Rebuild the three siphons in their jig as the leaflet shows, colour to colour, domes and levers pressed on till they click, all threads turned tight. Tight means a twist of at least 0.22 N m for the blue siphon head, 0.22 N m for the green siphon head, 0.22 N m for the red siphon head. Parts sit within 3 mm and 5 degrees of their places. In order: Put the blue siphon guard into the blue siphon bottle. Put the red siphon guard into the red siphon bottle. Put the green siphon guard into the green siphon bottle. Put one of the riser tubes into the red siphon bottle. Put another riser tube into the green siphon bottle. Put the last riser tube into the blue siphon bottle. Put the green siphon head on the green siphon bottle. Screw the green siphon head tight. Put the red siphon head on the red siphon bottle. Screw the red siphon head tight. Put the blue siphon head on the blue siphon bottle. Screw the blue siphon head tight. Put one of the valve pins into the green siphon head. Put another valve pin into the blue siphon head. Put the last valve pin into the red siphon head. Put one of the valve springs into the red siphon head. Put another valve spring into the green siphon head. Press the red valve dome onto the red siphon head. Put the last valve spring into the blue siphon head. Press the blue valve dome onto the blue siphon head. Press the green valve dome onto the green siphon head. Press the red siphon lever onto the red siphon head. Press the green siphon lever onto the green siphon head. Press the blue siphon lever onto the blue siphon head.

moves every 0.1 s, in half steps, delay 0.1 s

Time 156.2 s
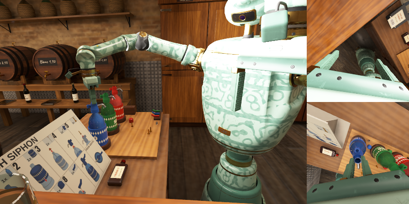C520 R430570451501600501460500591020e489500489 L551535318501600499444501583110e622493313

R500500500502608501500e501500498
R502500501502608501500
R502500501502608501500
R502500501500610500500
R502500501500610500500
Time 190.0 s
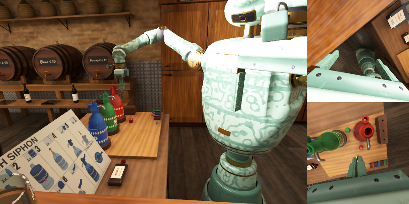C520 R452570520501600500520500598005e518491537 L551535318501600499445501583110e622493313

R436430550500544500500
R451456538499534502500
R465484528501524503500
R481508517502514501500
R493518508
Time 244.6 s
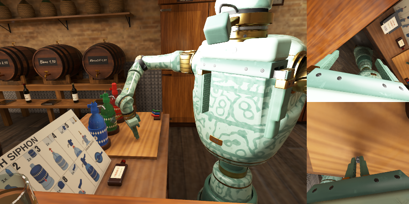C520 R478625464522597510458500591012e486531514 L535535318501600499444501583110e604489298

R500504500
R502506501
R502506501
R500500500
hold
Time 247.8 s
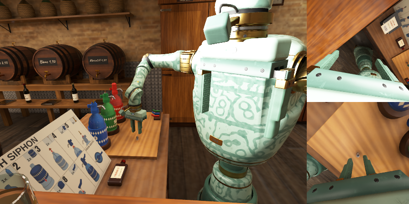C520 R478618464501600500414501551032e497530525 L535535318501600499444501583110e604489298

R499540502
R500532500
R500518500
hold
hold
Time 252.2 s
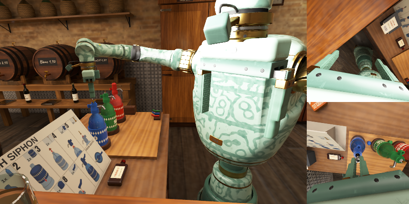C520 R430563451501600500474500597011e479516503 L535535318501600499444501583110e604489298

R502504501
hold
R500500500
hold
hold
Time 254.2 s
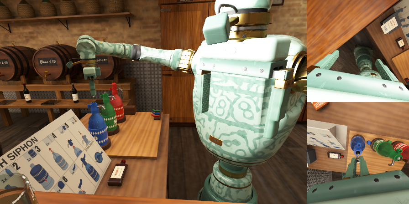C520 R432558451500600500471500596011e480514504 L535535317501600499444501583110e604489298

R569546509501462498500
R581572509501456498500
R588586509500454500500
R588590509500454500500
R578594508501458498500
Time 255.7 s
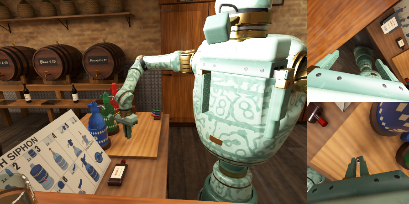C520 R467621455501600501418500558011e487531515 L535535318501600499444501583110e604489298

hold
hold
hold
R499500502
R500504500
R502506501
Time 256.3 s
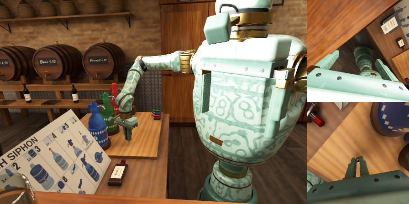C520 R467624455500600501419500558011e486532514 L535535318501600499444501583110e604489298

R502506501
R500506500
R500506500
R500506500
R502506501
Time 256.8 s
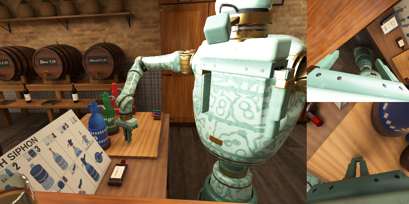C520 R467625455500600501419500558011e486533513 L535535318501600499444501583110e604489298

R502506501
R500506500
R500504500
R500500500
hold
hold
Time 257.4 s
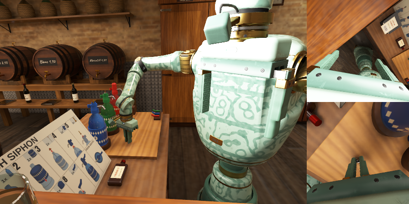C520 R467627455500600501419500558011e485533513 L535535318501600499444501583110e604489298

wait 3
R500496500
R500474500
R500448500
R502414501
R502388501501500498500
R499372502
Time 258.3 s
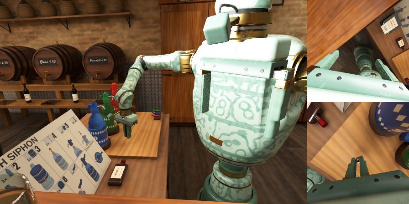C520 R467617455500600500419500558011e488530517 L535535317501600499444501583110e604489298

R497372501501502498500
R487376500501508498500
R473384497501516498500
R451394496501526498500
R432404493501536498500
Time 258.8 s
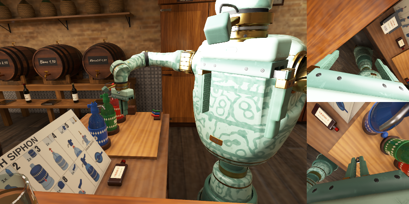C520 R464584455500600500422500563011e492525521 L535535318501600499444501583110e604489298

R412414491500548500500e465466456 Le500500500
R400422488500554500500e462460446
R400428488502554501500
R408438489502550501500
R429462492501540503500
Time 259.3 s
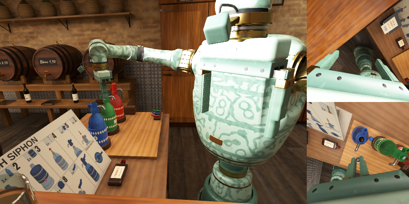C520 R441562452502600500454501589011e483517510 L535535318501600499444501583110e604489298

R451486496499528502500
R473510499499514502500
R487520500499506502500
R498516499
hold
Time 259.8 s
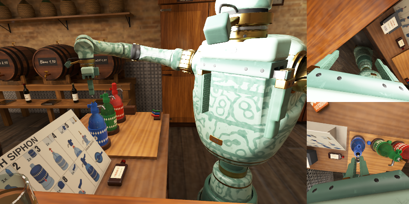C520 R429560451501600500475500597011e479515502 L535535318501600499444501583110e604489298

R502500501
hold
hold
hold
R500500500499500508500
R500502500496500518500
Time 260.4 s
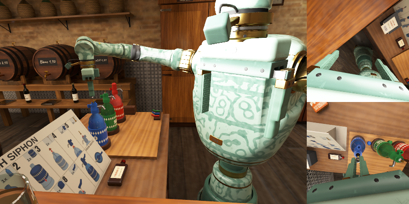C520 R429561451501600500475501597011e479515503 L535535318501600499444501583110e604489298

R501506503494500523500
R501508503493500525500
R502504501495500521500
R500500500497500516500
R500500500
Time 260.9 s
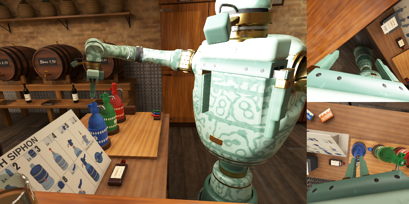C520 R429562451482598496475500597011e483518510 L535535318501600499444501583110e604489298

hold
hold
hold
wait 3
R503502499
R503506499
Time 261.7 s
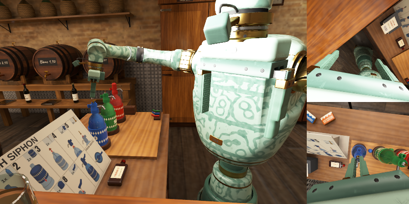C520 R429562451479598495475500597011e484519511 L535535318501600499444501583110e604489298

R500510500
R500510500
R502508501
R502508501
R502510501
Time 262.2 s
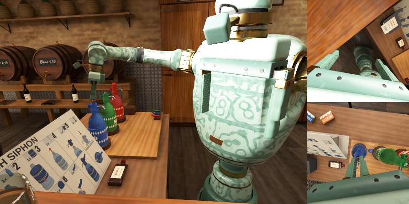C520 R429565451479598495475500597011e484520511 L535535318501600499444501583110e604489298

R500510500
R500510500
R500508500
R502508501
R502508501
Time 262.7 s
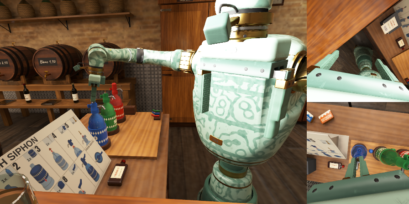C520 R429567451479598495475500597011e484520512 L535535318501600499444501583110e604489298

hold
hold
hold
R502500501500500500513
hold
hold
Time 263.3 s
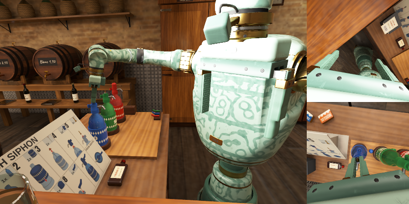C520 R429568451479598495475500597014e484521512 L535535318501600499444501583110e604489298

hold
R500498500
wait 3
R502476501
R501450503500498500500
R499434504499492497500
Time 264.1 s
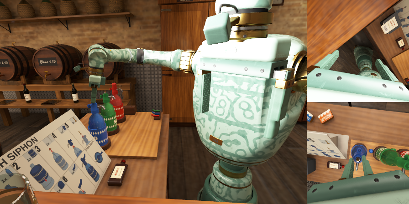C520 R429567451479598495475500597024e484520512 L535535318501600499444501583110e604489298

R495434507501482492503
R491456514501470485500
R489486519500458481504
R486520527500448477500
R485542531499440472503
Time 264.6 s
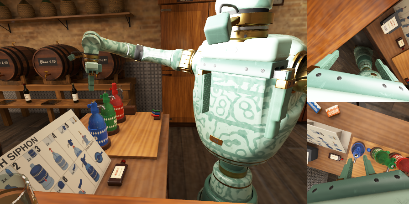C520 R428554454490599491455503589031e483516509 L535535317501600499444501583110e604489298

R484552535500434470500
R482552534500432470503
R481552536500432470500
R482552538499434472500
R485558537500440475500
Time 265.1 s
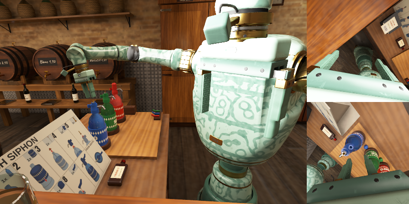C520 R423567463523597494417523551037e476516497 L535535318501600499444501583110e604489298

R491566533501446479504
R497578527501456484500
R505592521500468487500
R516608516500482494500
R521614512501492498500
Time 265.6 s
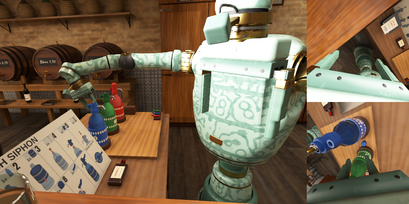C520 R422586470541591507409540511041e470526477 L535535317501600499444501583110e604489298

R521604507
R518588504
R514564503
R509540503
R504518501
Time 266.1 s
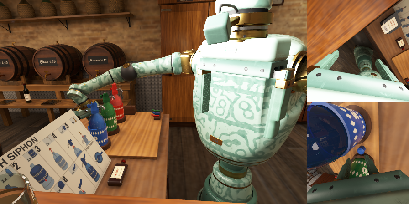C520 R427612472542590509409541508041e471538479 L535535317501600499444501583110e604489298

R502506501
hold
hold
hold
R504516501
R506532502
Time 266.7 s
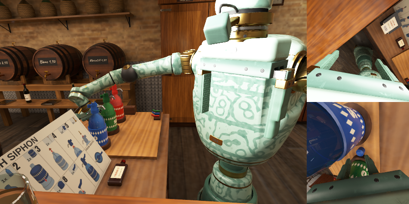C520 R427614473541591509409541508041e472540479 L535535318501600499444501583110e604489298

R508540503
R508540503
R508536503
R508526503
R504514501500500500500
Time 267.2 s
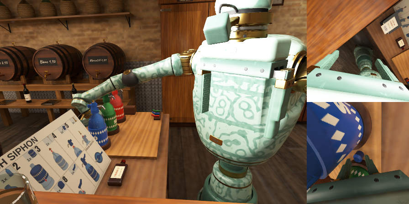C520 R429624473542590509409541508041e473546476 L535535318501600499444501583110e604489298

hold
hold
hold
R500498500500500500497
hold
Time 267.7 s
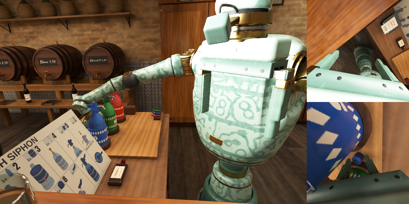C520 R429626473542590509409541508041e473547475 L535535317501600499444501583110e604489298

R502500501500500500497
hold
R500498500500500500497
R500498500
R500498500500500500497
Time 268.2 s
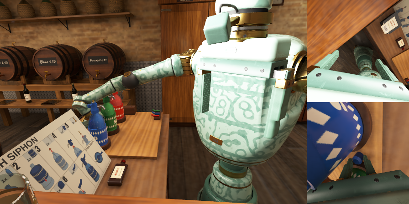C520 R429626473542590509409541508032e473548475 L535535318501600499444501583110e604489298

hold
hold
R502500501
hold
hold
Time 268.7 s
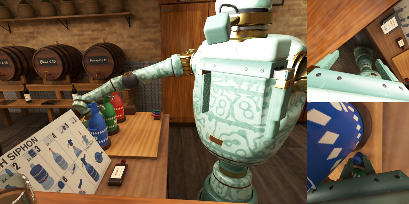C520 R429626473542590509409541508031e473547475 L535535317501600499444501583110e604489298

R496478501
R490450499
R482418496500500500497
R480396495
R487404495500500500497
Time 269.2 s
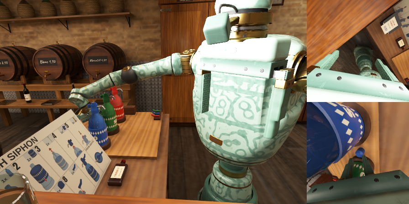C520 R426613473542591509409541508026e472541478 L535535318501600499444501583110e604489298

R496446499
R502484501501500498497
hold
R502502501500500500497
R502500501
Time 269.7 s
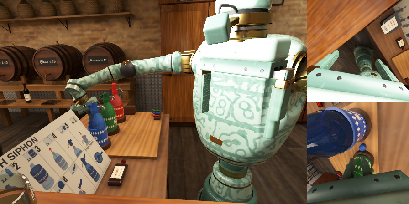C520 R425604472542590509409541508017e471534480 L535535318501600499444501583110e604489298

R502498501500500500497
hold
R500500500500500500497
hold
R502498501500500500497
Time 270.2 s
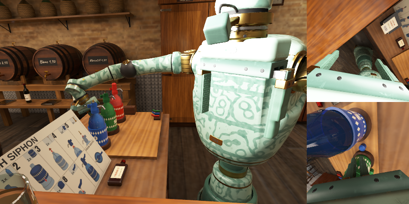C520 R425604472542590509409541508011e471534480 L535535317501600499444501583110e604489298

R502498501
R500498500500500500497
R500500500
R502504501500500500522
R504516501501498503500
